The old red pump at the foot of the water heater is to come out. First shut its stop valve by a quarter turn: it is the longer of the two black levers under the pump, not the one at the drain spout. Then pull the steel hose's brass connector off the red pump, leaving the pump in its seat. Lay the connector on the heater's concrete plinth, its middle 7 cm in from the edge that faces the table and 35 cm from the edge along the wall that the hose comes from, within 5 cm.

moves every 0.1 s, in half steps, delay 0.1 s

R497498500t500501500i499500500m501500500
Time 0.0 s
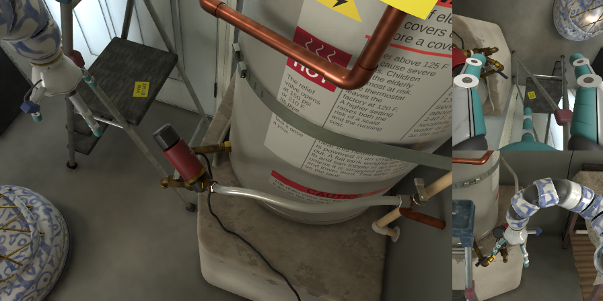C559 R420648364500600500427500569142t500418647i571541647m429541647e408585300

R500502503504502501500t500512500i490494500m510494500
R505508506512502501500e493526487
R513518515522506504500t500511499i491495499m509495499e482550474
R520528523532510507500t500507499i491495499m509495499e475564463
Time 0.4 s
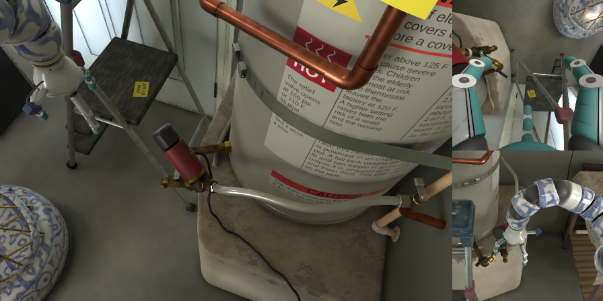C559 R420649364499600504428497569126t500429647i561535647m439535647e408587299

R525534529540516508500t500506500i490495500m510495500
R529536532542520507500t500505500i490494500m510494500
R530536533544524506500t500505500i489494500m511494500
R532534534544526506500t500507500i490494500m510494500e457574464
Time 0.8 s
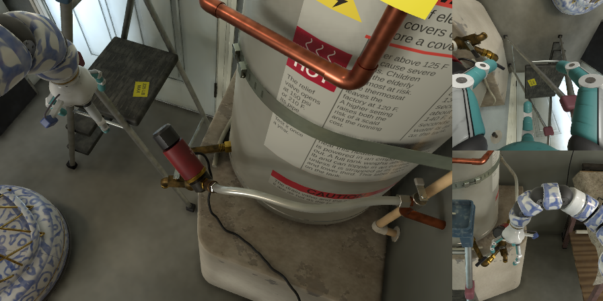C559 R425654370495597525435478573104t500437647i550529647m450529647e404597294

R532532534541530506500t500508500i490494500m510494500
R530530533538532506500t500509500i490494500m510494500
R527528533535536507500t500509500i490494500m510494500
R528526529532538507500t500509500i490494500m510494500
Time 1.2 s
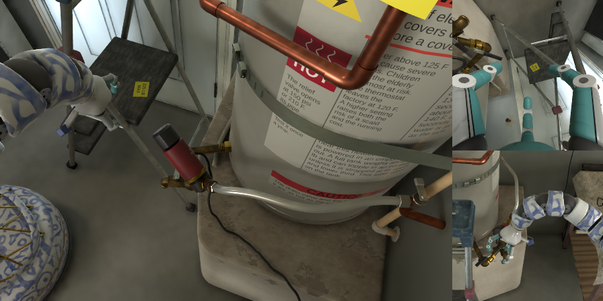C559 R430660376497588547449459575079t500446647i539522647m461522647e398608289

R530522530531542506500t500510500i496497500m504497500
R528522529528542506500t500512500i496497500m504497500e456556499
R525520529527544508500t500512500i497498500m503498500
R524518528523544510500t500503499i493496498m507496498
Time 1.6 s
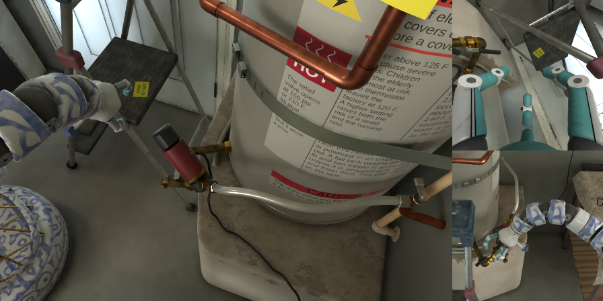C559 R436664381506580560469444577060t500459647i532518647m468518647e391617288

R522514527523544510500t500513496i480489492m520489492
R522512527520546510500t500505499i494497498m506497498
R520514523519546512500t500514497i488493496m512493496
R519514522519544512500t500496502i511506504m489506504
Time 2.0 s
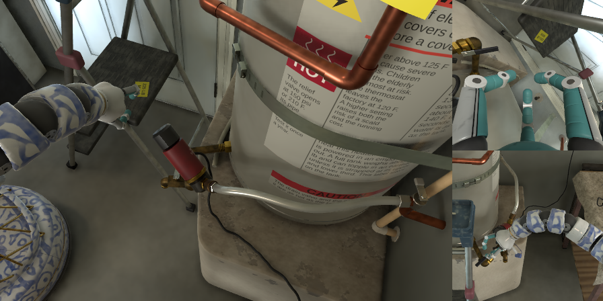C559 R440666386517573567493434574034t500470644i519511643m481511643e386624289

R517512521519544515500t500495502
R515510519519544515500
R515508517521544516500
R512508514519542517500
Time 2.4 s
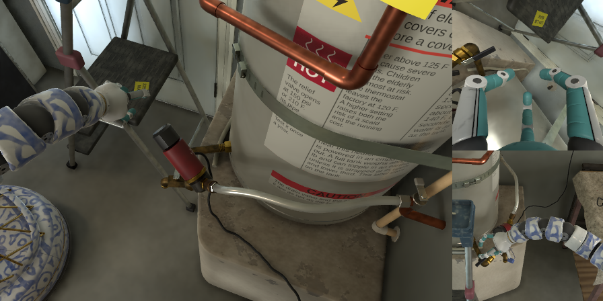C559 R444669389528567568517426566050t500466646i528516646m472516646e381629292

R510508513519542517500
R510506513518542519500
R509506512518542519500
R507504510518542519500
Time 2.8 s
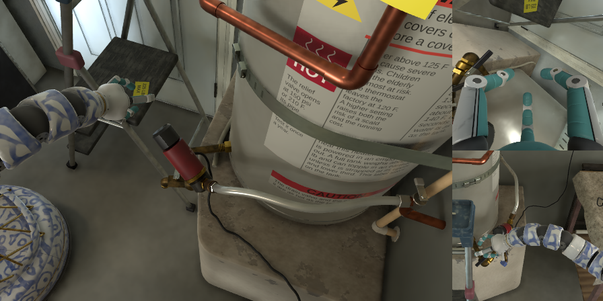C559 R447670392538564567539423551052t500466646i529517646m471517646e375635296

R506504509520542520500
R506502509520540520500
R505502506520540520500
R505500506520540520500
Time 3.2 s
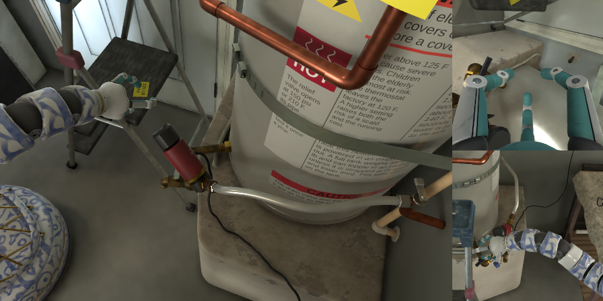C559 R448671393546561564558425530052t500466646i529517646m471517646e367642304

R504500505519540522500
R502500504520540523500
R502502504520540523500
R500502503520540523500
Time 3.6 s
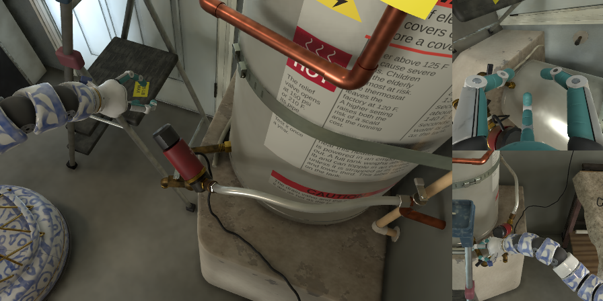C559 R449671394553561560572431507052t500466646i529517646m471517646e360646314

R500502503520538523500
R500502503520538523500
R500502503519538525500
R500502503519538525500
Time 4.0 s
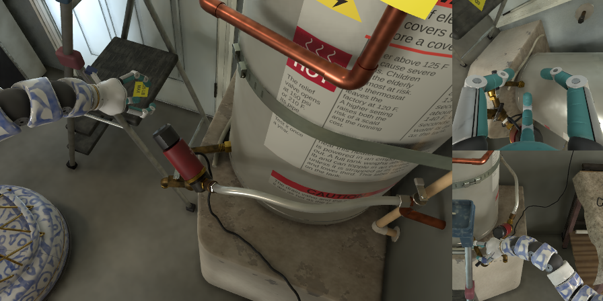C559 R450672394557561555579442482052t500466646i529517646m471517646e353647326

R500502503519540525500
R500502503519540522500
R499500504519540522500
R499500504520538523500e480480565
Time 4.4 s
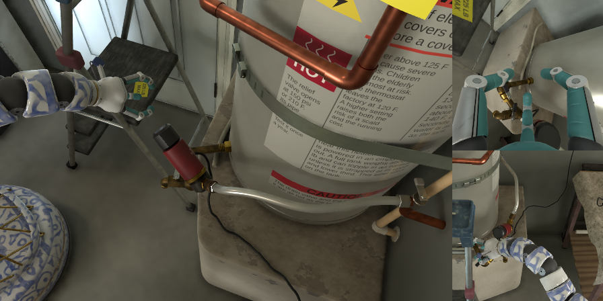C559 R451672394560563548580456458052t500466646i529517646m471517646e348646338

R500500503520538523500
R502500501520538523500
R500500503517534521500
R500498503514528518500
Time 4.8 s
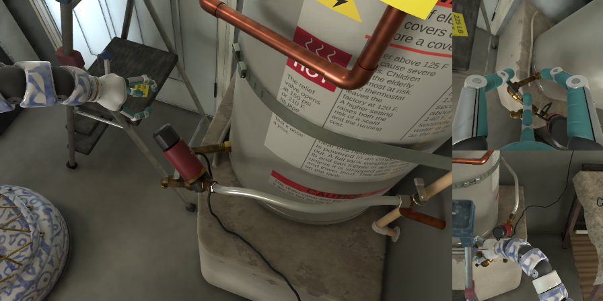C559 R451673395562566543574471439052t500466646i529517646m471517646e344642350

R500498503509518512500
R499498502505510506500
hold
hold
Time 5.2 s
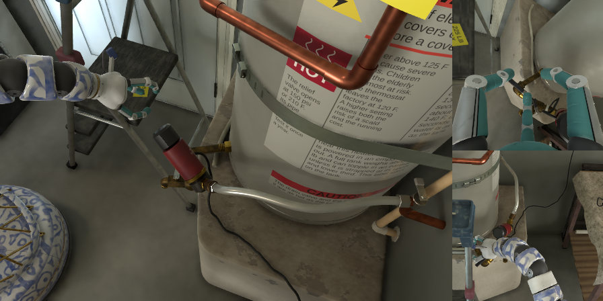C559 R451673395561568540567481429052t500466646i529517646m471517646e343639356

hold
hold
hold
R497496500
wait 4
R497504500e500508500
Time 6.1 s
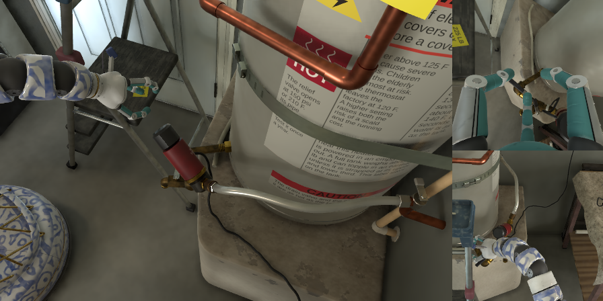C559 R451673395561568540567481428052t500466646i529517646m471517646e343638357

R497518500e500520500
R497534500e500536500
R500548500e500548500
R500562500e498558499
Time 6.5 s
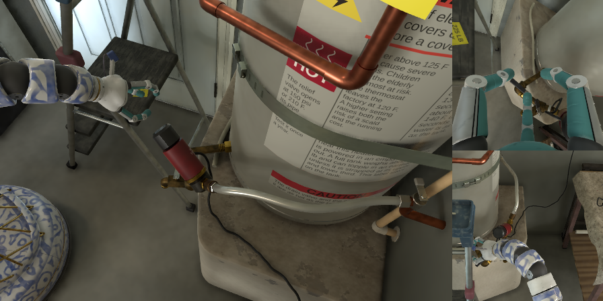C559 R451677395561568540567481428052t500466646i529517646m471517646e343641356

R499562502e498560499
R497562500e498560499
R497556500e498558499
R498554499e500556500
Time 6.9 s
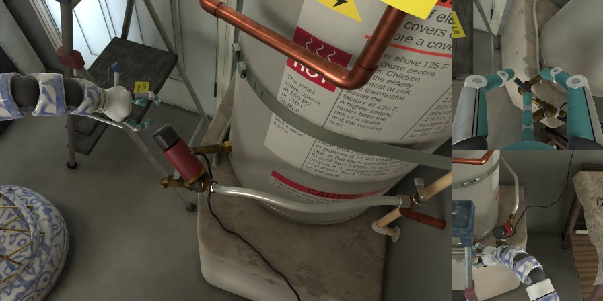C559 R451687395561568540567481428052t500466646i529517646m471517646e343651356

R498552499e500556500
R497554500e500556500
R497554500e498556499
R497554500e500556500
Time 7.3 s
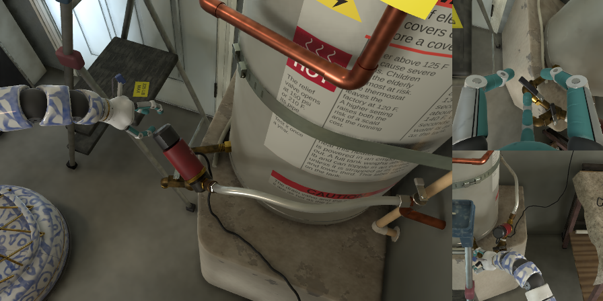C559 R451697395561568540567481428052t500466646i529517646m471517646e343660356

R500554500e500556500
R500554500e500556500
R499548502e500554500
R497536500e502548501
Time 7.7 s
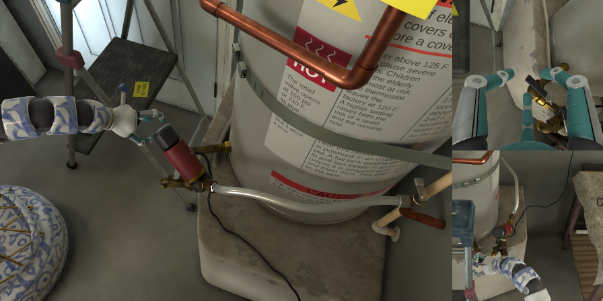C559 R451706395561568540567481428052t500466646i529517646m471517646e343670356

R497522500
hold
hold
hold
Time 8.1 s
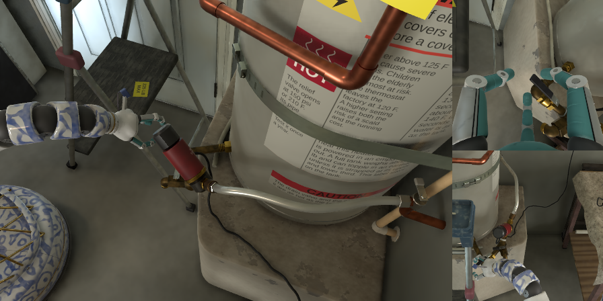C559 R451710395561568540567481428052t500466646i529517646m471517646e343676356

hold
R506502505
R516504509
R527506518498502499500
R534506521498506499500
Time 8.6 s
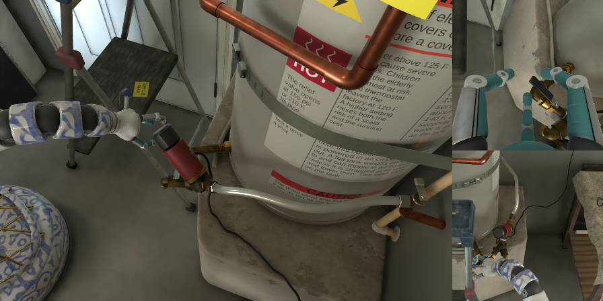C559 R453711396561568540567481428052t500466646i529517646m471517646e344676357

R537504524500512500500
R539502525500516500500
R542500524500520500500
R546502525501520498500m502502501
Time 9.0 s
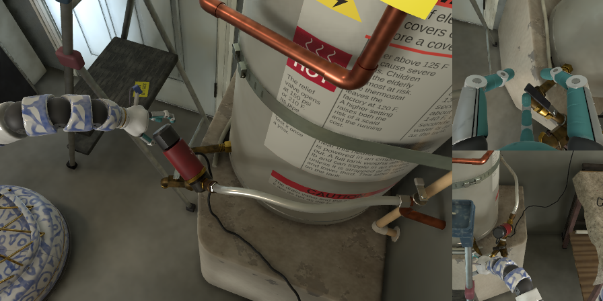C559 R459711399564569535562481424053t500466646i529517646m468515646e349675362

R550496520501522498500
R547494514501522498500m507502500
R547494508498522499500m510501499
R551494506500522497500m512501499
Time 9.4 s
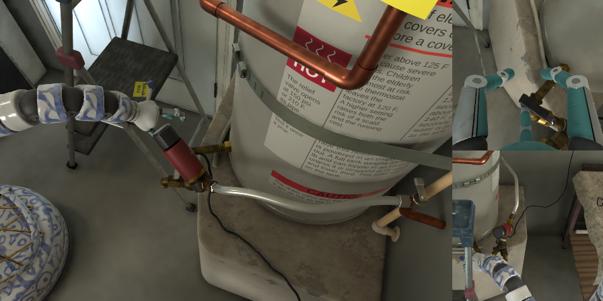C559 R467712402568569526551482416056t500466646i529517646m462515647e353672370

R553492500500522497500m513501499
R552494497498522499500m514502499
R550494490498520499500m515503499
R551494486498520499500m516504498
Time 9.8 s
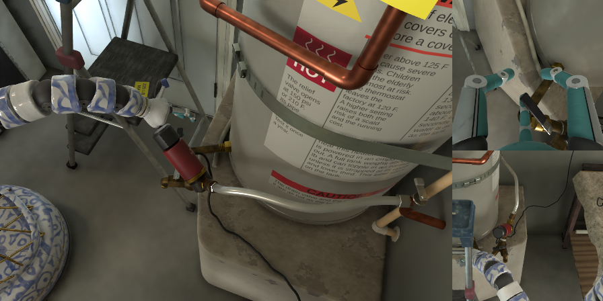C559 R475712403571569517539482410055t500466646i529517646m463513647e359669375

R550494480498520499500m517505498
R550492478498520499500m516507498
R548490474498520499500
R545490471498520499500m515509498
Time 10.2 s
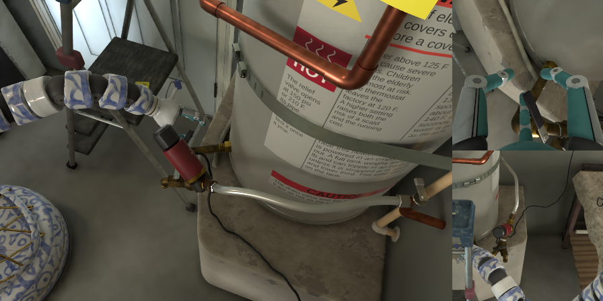C559 R483712400572568508527482406052t500466646i529517646m467511646e366668377

R535492471496518499500m515510498
R530490470496514499500m515511498
R526490472496512499500m514512498
R525488471497512500500m513513499
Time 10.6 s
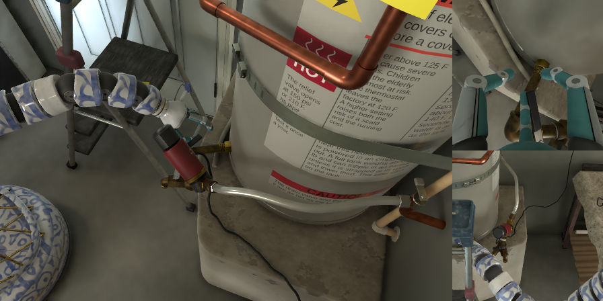C559 R488713397573568501518482403050t500466646i529517646m470510646e372668378

R521488473497510500500m513514499
R518490473497510500500m513515498
Rm513516498
R501490488496500502500m513516497
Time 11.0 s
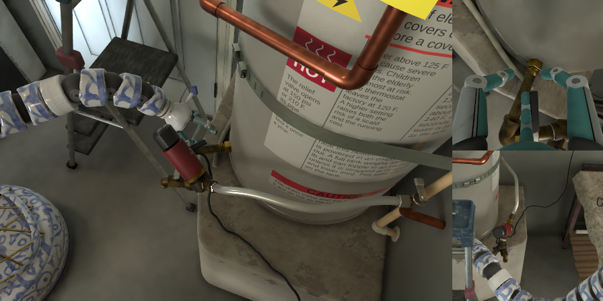C559 R492712393573568496510483402051t500466646i529517646m471513647e376667377

R489484501496492502500m513516497
R481476511494484501500m513517497
R476466515494482501500m511517498
R477460513494482501500m509514497
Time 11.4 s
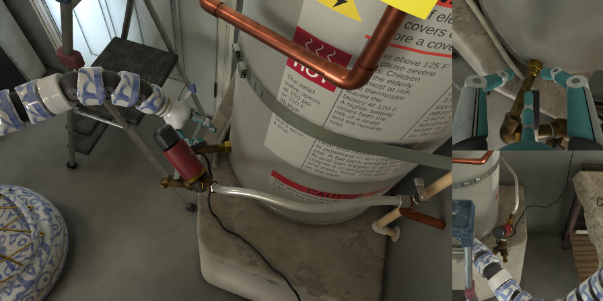C559 R490711395573568498514482403051t500466646i529517646m473519647e375667378

R481460508m511511496
Rm503503498
Rm492491502
Rm490488502
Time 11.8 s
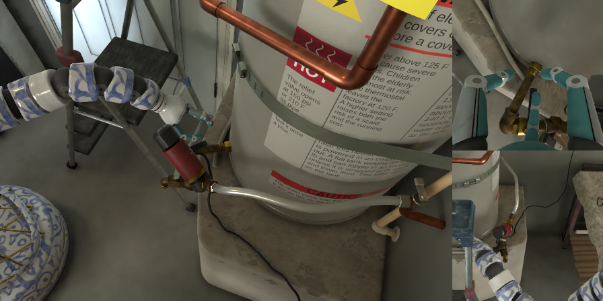C559 R488706396573568502520481404052t500466646i529517646m481529644e372665378

Rm492491502
R497496500m495495501
hold
hold
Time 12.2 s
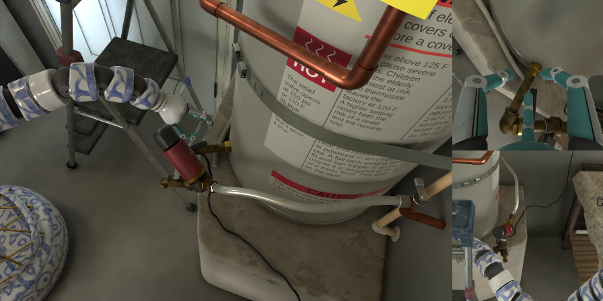C559 R488706397573568501520480404052t500466646i529517646m471518647e372665379

R497496500
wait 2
Re498494506
Re497486510
Re495480514
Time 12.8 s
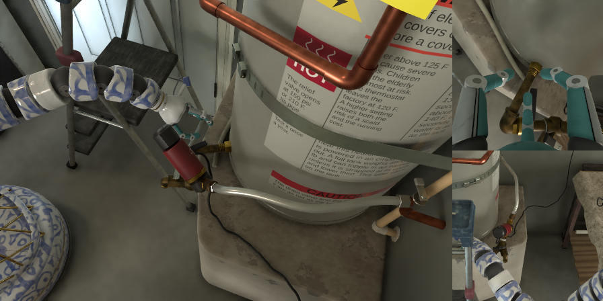C559 R488705397573568501520480404052t500466646i529517646m471517647e372664379

Re495476516
Re495474516
Re496474515
Re496474512
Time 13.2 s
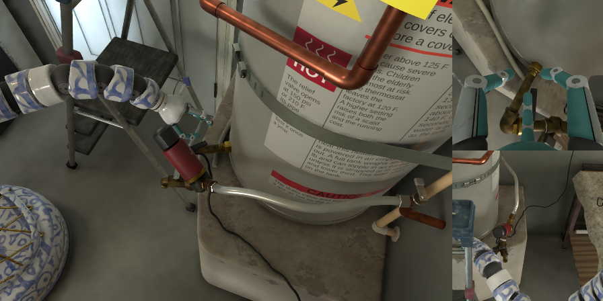C559 R488706397573568501520480404052t500466646i529517646m471517647e371661382

Re497474510
R494498498501498498500
R484496498502494497500
R468494493503488492500e455508493
